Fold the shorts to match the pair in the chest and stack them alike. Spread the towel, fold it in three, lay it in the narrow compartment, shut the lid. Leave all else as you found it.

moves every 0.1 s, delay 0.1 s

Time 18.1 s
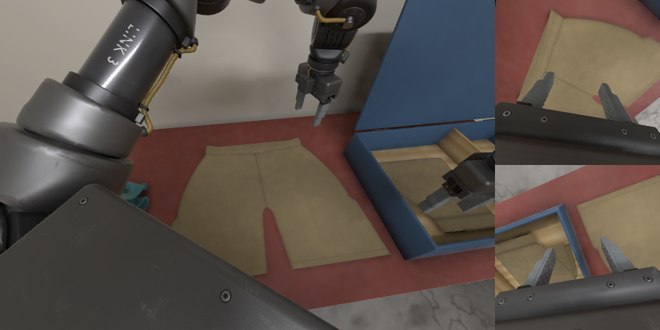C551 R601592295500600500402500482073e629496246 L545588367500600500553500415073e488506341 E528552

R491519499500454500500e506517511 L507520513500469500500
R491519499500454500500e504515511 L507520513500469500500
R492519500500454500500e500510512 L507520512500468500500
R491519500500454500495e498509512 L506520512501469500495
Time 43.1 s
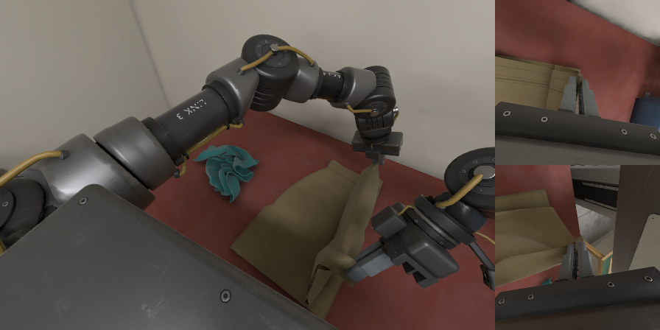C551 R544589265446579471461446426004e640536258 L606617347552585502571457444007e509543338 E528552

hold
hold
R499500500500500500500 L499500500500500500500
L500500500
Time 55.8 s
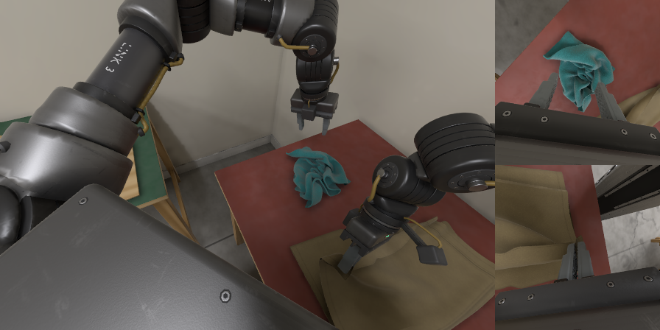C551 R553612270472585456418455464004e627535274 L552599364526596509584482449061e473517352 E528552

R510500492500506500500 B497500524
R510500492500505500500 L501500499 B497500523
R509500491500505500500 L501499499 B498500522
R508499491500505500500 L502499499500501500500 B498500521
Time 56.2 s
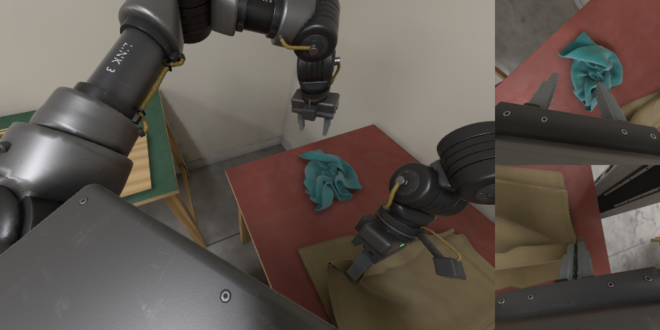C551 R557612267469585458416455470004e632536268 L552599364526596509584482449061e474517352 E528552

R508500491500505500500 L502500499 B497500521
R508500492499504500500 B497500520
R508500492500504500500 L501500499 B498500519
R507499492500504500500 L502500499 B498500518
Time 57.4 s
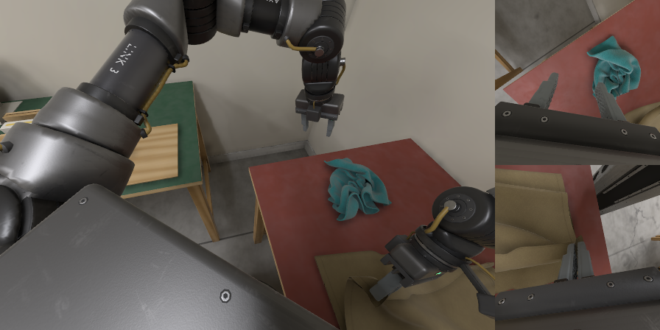C551 R565612258463585463412455484004e643538253 L555599363526596509583482447061e477517351 E528552

R503500496500503500500e505497491 L503500499 B499500508
R503500495 L503499498 B499500507
R502499496500502500500 L504499498500501500500 B499500506
R503500496500502500500 L503500498 B499500505
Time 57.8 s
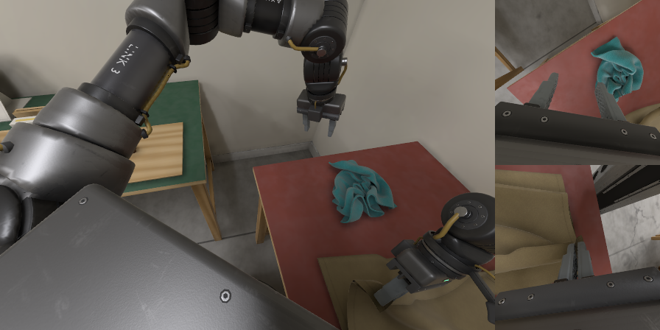C551 R566612256462585464412455487004e645537249 L556599362526596508583482446061e478517351 E528552

R502500497 L503500499 B500500504
R501500497 L502500499
R501499498500501500500 L503500499500501500500
L503500498
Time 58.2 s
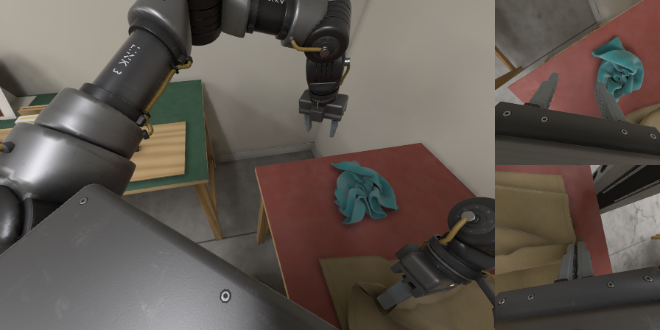C551 R567612255461585465411455488004e646537247 L557599362526596508582482446061e480517350 E528552

R501500498 L503500498
hold
R500500499
L500500500
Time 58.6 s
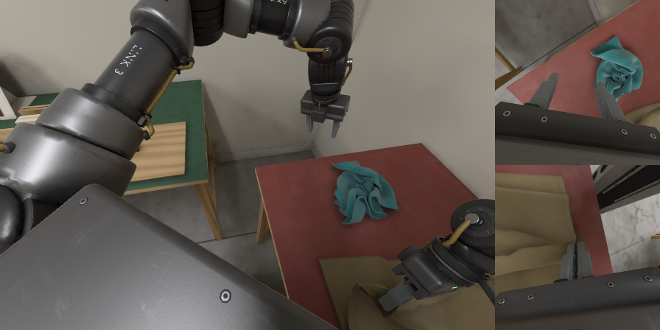C551 R567612255461585465411455489004e646538247 L558599362526596508582482445061e480517350 E528552

hold
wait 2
R500502502498500499500
R499504505495499497500
R498507508492498495500
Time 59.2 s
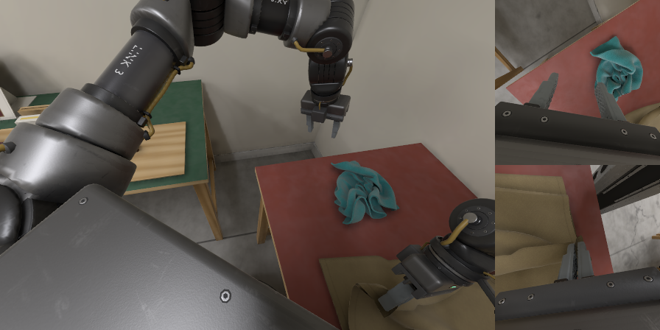C551 R567612256462585463411456490004e645538249 L558599362526596508582482445061e480518350 E528552

R497508511491497494500
R497509512490497494500
R497510512490497494500
R498511511490497494500
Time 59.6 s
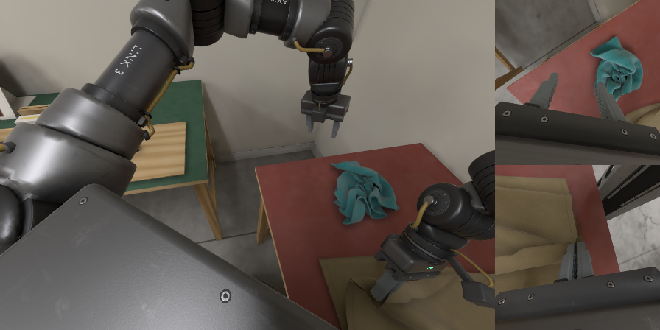C551 R566616260470582451408461491004e637539262 L558599361526596508582482445061e481517350 E528552

R498511512491497494500e472498532
R497511512491497493500e470493533
R497511513491497493500e468493532
R497512513491497493500e464494532
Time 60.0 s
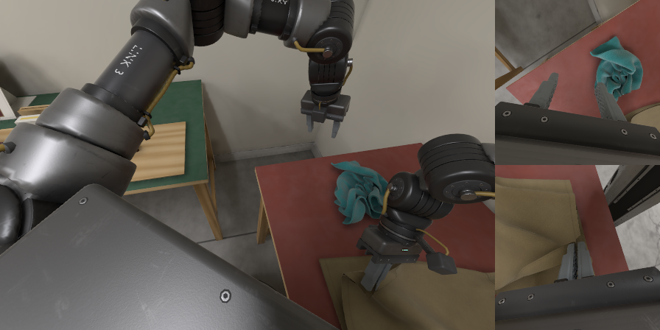C551 R565620264479577440406468492004e627538274 L558599362526596508582482445061e480517350 E528552

R497513514491497493500e463496531
R497513514491497492500e460499531
R497514514491497492500
R497515514491496492500
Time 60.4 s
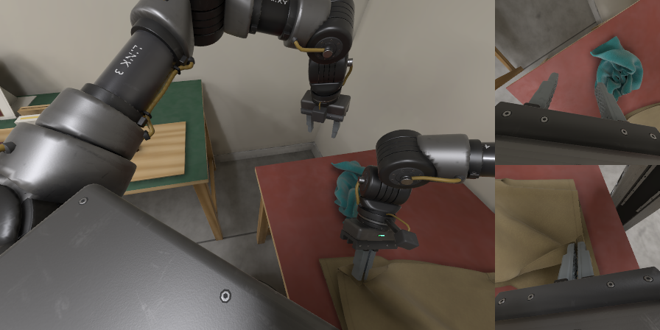C551 R564625269488571430403476492004e612538285 L558599362526596508582482445061e480517350 E528552

R496516514492496493500e455507526
R496517514493496492500e451504525
R496517515494497492500e449507521
R497516513495497493500
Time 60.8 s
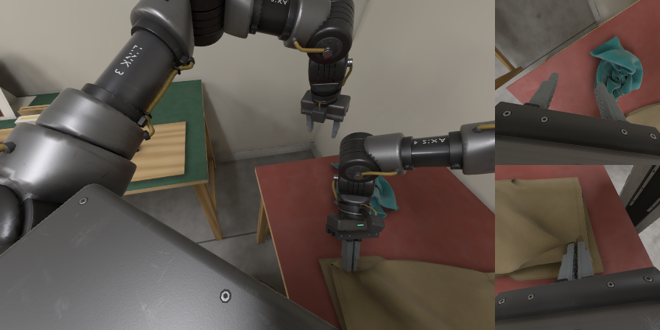C551 R563631275498564423402484489004e595541295 L558599362526596508582482445061e480518350 E528552

R498512510496498495500
R499507505
hold
hold
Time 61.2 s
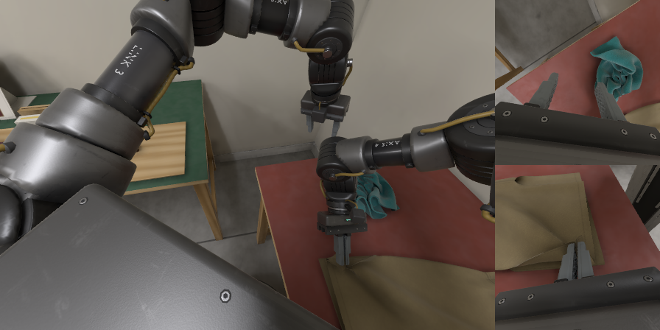C551 R562634277502561421401488488004e587544297 L558599361526596508582482445061e481518350 E528552

hold
hold
hold
R499501502500499499500
R498502503499499498500
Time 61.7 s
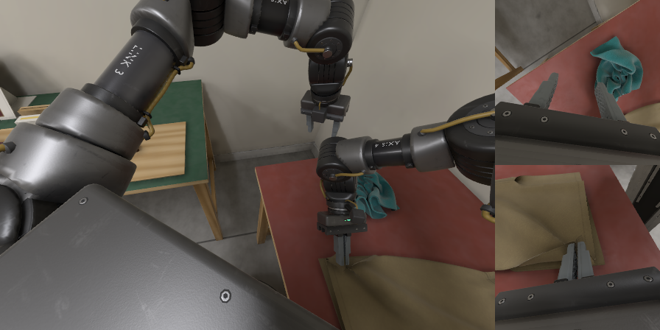C551 R562634277503561421401488488004e587544298 L558599362526596508582482445061e480518350 E528552

R497502504499498497500
R497502504
R497502505500498498500
R498502504500499498500
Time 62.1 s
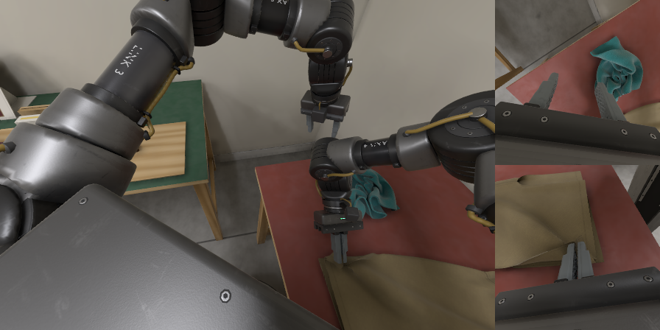C551 R561635279506560420401491486004e582545299 L558599362526596508582482445061e481518350 E528552

R498502503500499498500
hold
hold
hold
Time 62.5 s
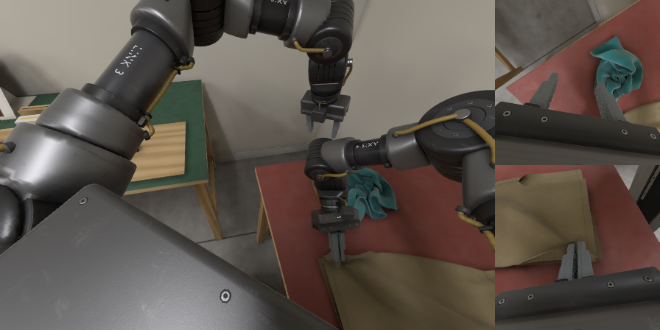C551 R561636280508560420401492485004e579545299 L558599362526596508582482445061e480518350 E528552

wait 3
R500499501500500500510
R500499501500500500521
hold
R499500501500500500520
R499500502
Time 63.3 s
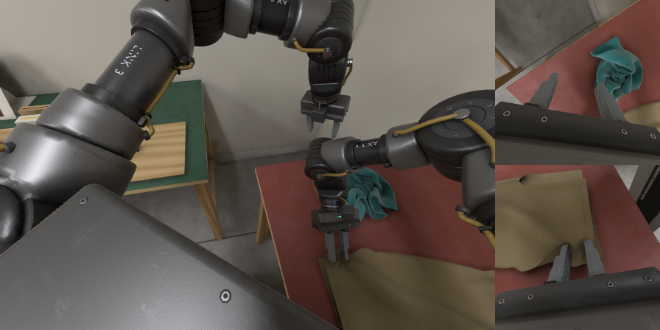C551 R561636280508560420401492485032e579545299 L558599362526596508582482445061e481518350 E528552

R500500502500500500513
hold
R500499502
R498495509
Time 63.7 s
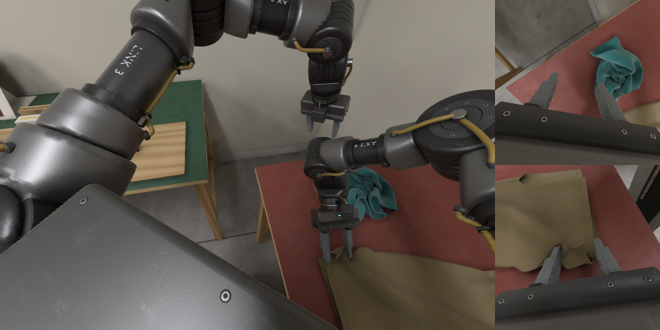C551 R561636281508560420401492485050e578545300 L558599362526596508582482445061e481518350 E528552

R496490517500500500505
R495483521
R496478520501501500500
R498473513505502503500
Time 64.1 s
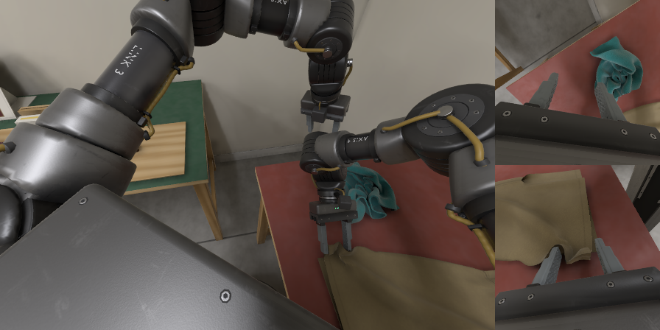C551 R559631286507560420401492485055e571541300 L558599361526596508582482445061e481518350 E528552

R501471507510503506503e539463489
R504468502515503508500
R506466501516504509500
R506466501516504509500
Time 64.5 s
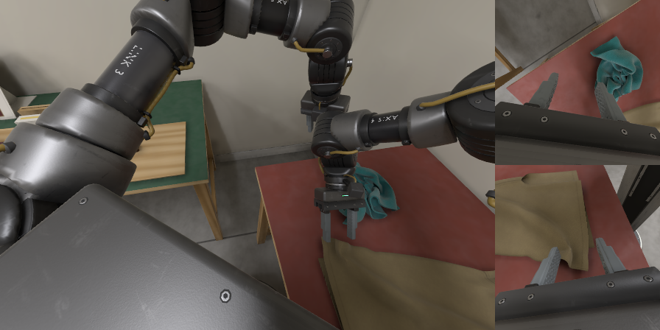C551 R560621289500571429402487487058e588527295 L558599361526596508582482445061e480518350 E528552

R506468500516504509500
R507470498517503507500
R509472494517503506500
R510473489517503505500
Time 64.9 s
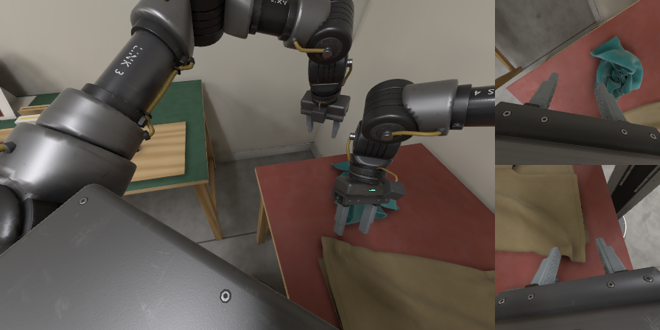C551 R562609289490584446403480487058e608517282 L558599361526596508582482445061e481518350 E528552

R512473485517503506500
R513474482517502506500
R513476480516502505500
R512481481513502504500
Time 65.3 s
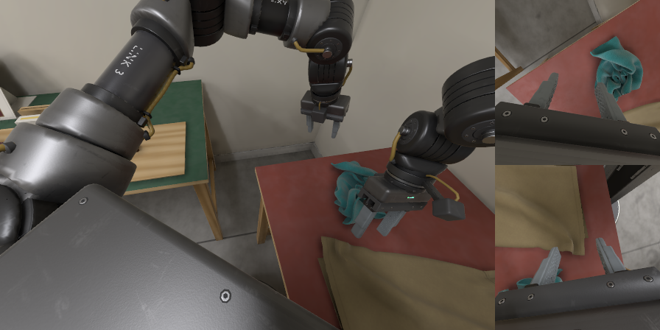C551 R567599284482592466404476486058e625510264 L558599362526596508582482445061e480518350 E528552

R509486485510502503500
R505492491506501502500
hold
hold
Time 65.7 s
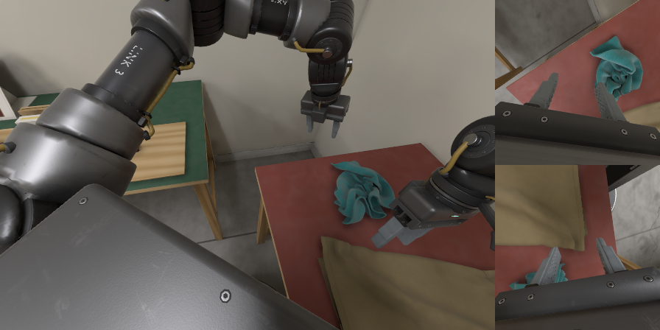C551 R570594278478595479405474484058e632508255 L558599362526596508582482445061e480518350 E528552

hold
hold
hold
B500500495
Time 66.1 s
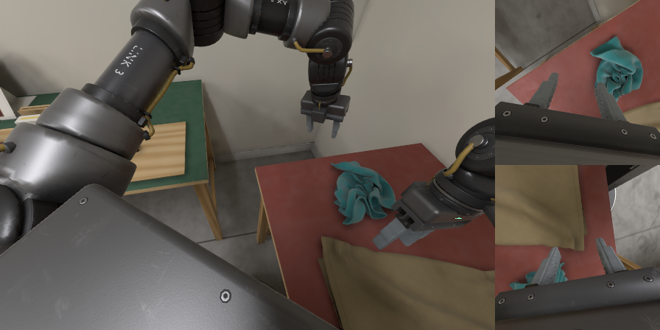C551 R570594278478595478405474484058e632508255 L558599362526596508582482445061e481518350 E528552

B500500485
B500500473
R502500499 B500500462
L502500498 B500500452
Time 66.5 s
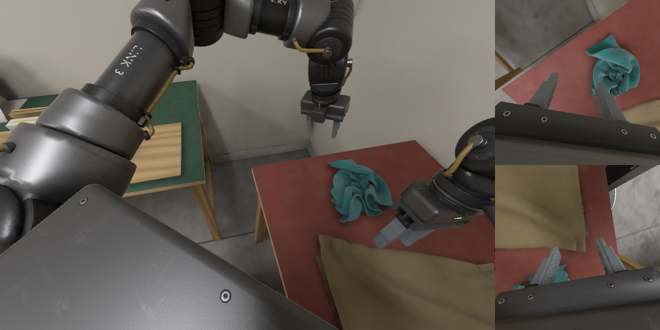C551 R570594278478595478405475484058e633508252 L559599361526596508582482445061e483518350 E528552

B500500443
L501500499 B500500435
R500500499 B500500429
L501499500 B500500423
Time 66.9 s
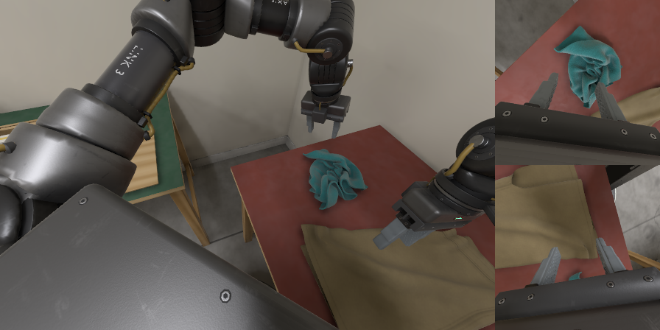C551 R570594278478595478405474484058e633508250 L559599361526596508582482445061e484518350 E528552

L501499499 B500500420
B500500417
R500499499 L500500499 B500500415
B500500416
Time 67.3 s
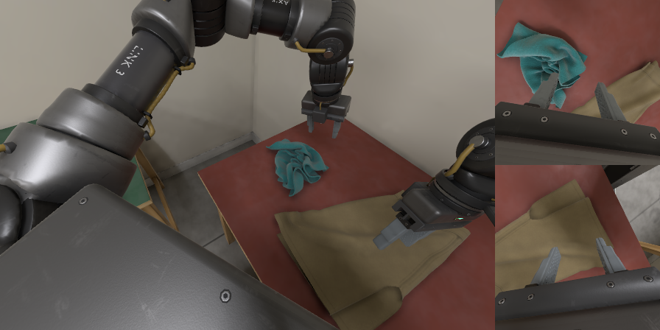C551 R570594278478595478405474484058e633508250 L559599361526596508582482445061e485518350 E528552

B500500417
B500500421
B500500425
R499500500 B500500431
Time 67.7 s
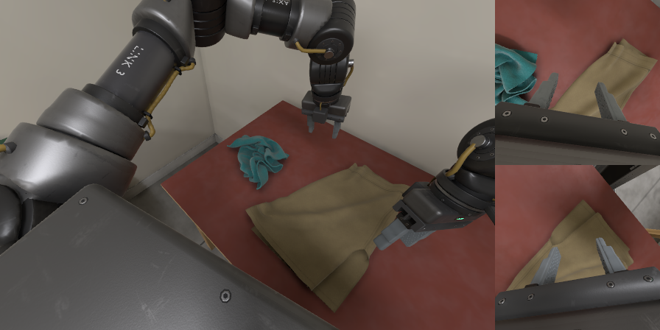C551 R570594278478595478405474484058e633508251 L559599361526596508582483445061e484518350 E528552

B500500439
B500500448
L498499501 B500500457
R499500501 B500500468
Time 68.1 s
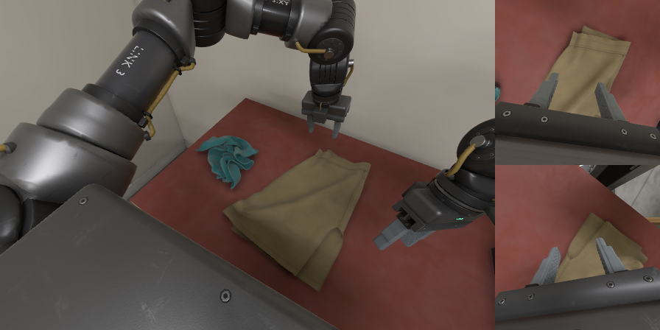C551 R570594278478595478405474484058e632508252 L559599361526596508582483445061e483518350 E528552

B500500479
B500500490
R498499501 L498500501
hold
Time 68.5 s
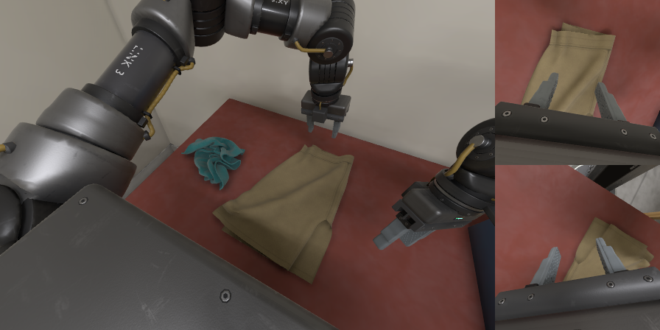C551 R570594278478595478405474484058e632508255 L559599362526596508582483445061e480518350 E528552

hold
R500500500
hold
hold
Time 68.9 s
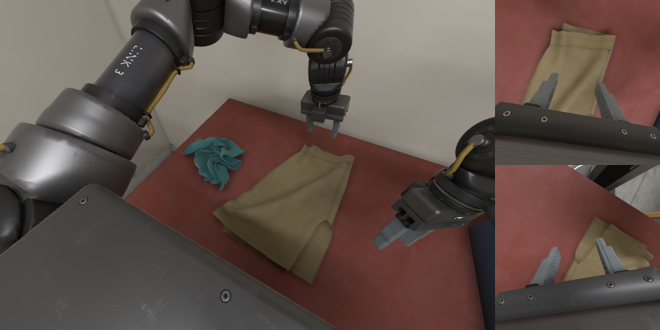C551 R570594278478595478405474484058e632508255 L558599362526596508582482445061e480518350 E528552

hold
E499500
E486500
E459500
E427500
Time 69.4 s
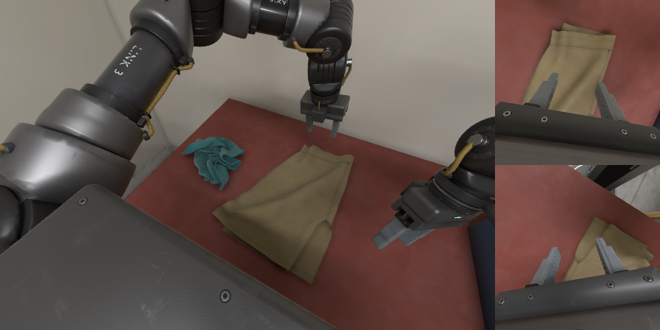C551 R569594280479595478405474482058e631508258 L555599363526596508583482447061e478518350 E527552

E405500
E403500
E424500
hold
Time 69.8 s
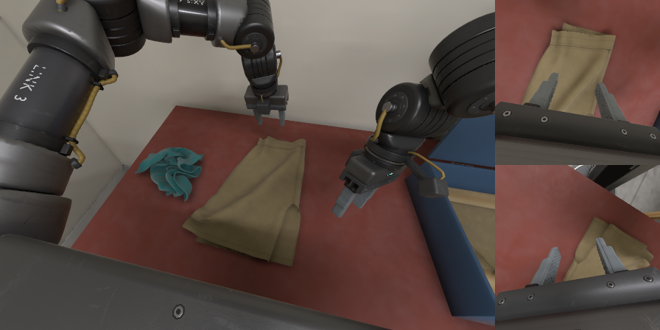C551 R548594301488595472417474450058e614508301 L506599374521596517596482479061e438518334 E506552

hold
hold
hold
hold
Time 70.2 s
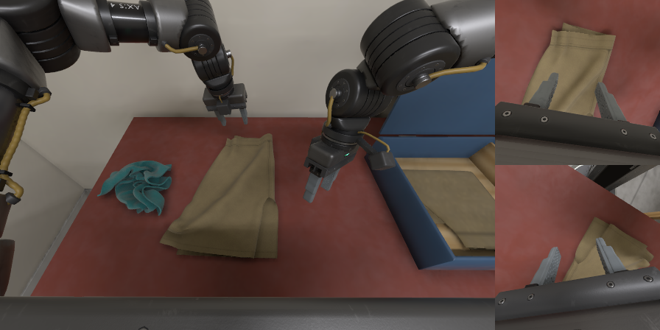C551 R540594305491595471423474441058e606508314 L491599373519596519598482490061e427518327 E500552

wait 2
R494503501501496500505
R487506502503491500511
R480511503504486500500
R476514503505483500507
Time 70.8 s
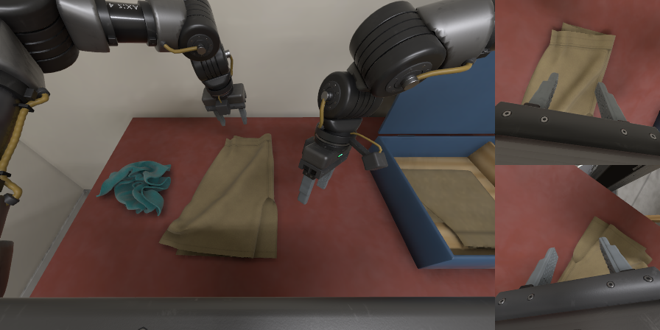C551 R536596306493596473429476434069e600508316 L491599373519596519598482490061e427518327 E500552

R475518503506482500500
R475519504507482500506
R476521504507482500500
R476523504506481500506
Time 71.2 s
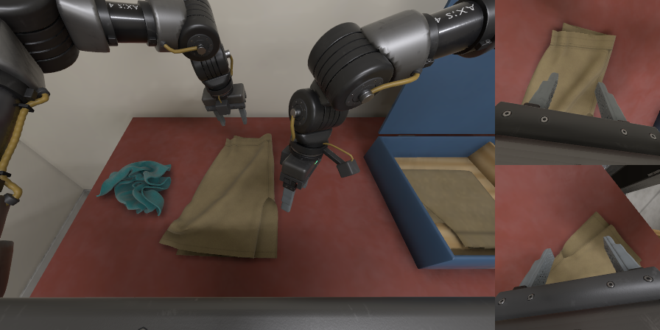C551 R527603308499598479447482417081e585510322 L491599373519596519598482490061e427518327 E500552

R477525504506481500500
R477525504506481500506
R478526504506481500500e460510507
R478527504506482500503
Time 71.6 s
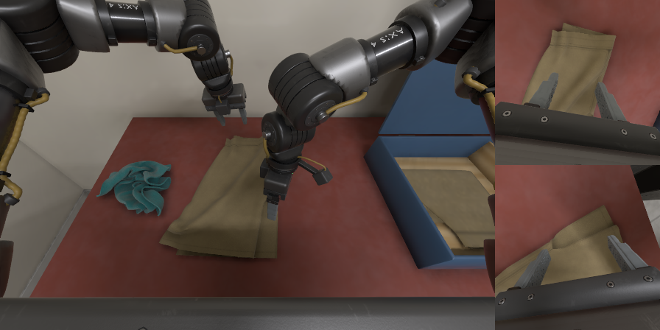C551 R519613309504599487469489406093e570515326 L491599373519596519598482490061e428518327 E500552

R478529505507486501500
R477530505506492502503
R477533505506497503500
R479536505505500503500
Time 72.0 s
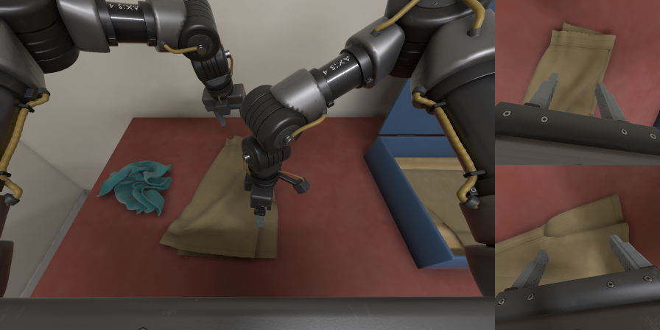C551 R510624311503600495482496402099e558523328 L491599373519596519598482490061e428518327 E500552

R484539503505502503500
R490538502
R496533500502501502500
R499525500
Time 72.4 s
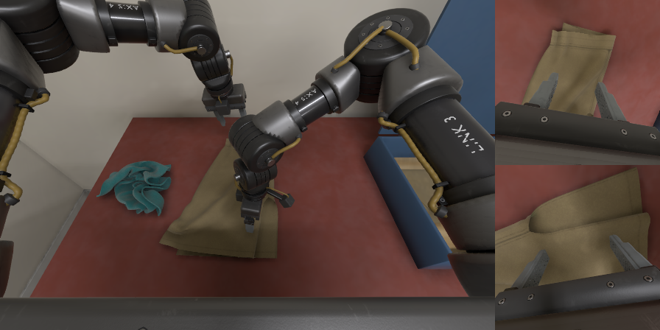C551 R506638312501600499480500402099e553535330 L491599373519596519598482490061e428518327 E500552

R500514500
hold
R500501500
hold
hold
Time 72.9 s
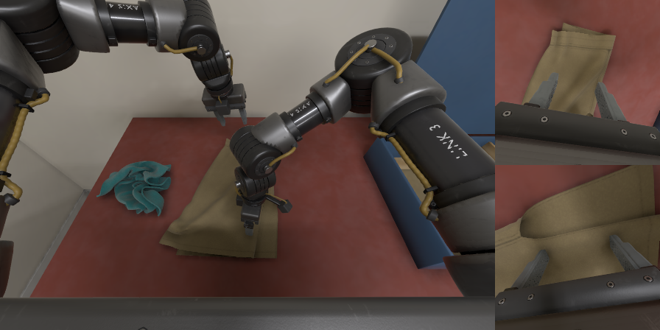C551 R506642312500600500480500402099e552538331 L491599373519596519598482490061e427518327 E500552

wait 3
R500500500
R500501500
hold
hold
R500501500
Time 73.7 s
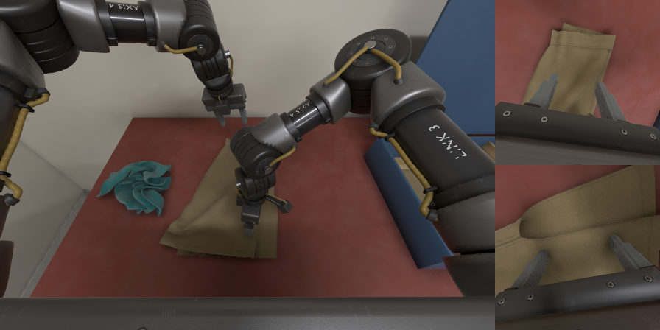C551 R506642312500600500480500402099e552538331 L491599373519596519598482490061e427518327 E500552

hold
hold
hold
R502500500
R504501499
